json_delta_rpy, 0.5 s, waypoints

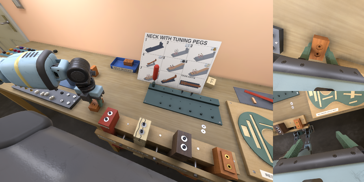R 291 -365 302, 0 0 -100, 0 -100 0, 110. L 394 325 22, -1 1 -100, 12 -99 -1, 42. Base. Head 20 48. Camera 188 27 448, 63 23 -74, 34 -94 0

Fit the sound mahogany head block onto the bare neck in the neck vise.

{"left": {"position": {"x": -0.8, "y": -6.0, "z": 23.2}, "grip": 0.29}, "head": {"pan": -0.1, "tilt": 0.0}}
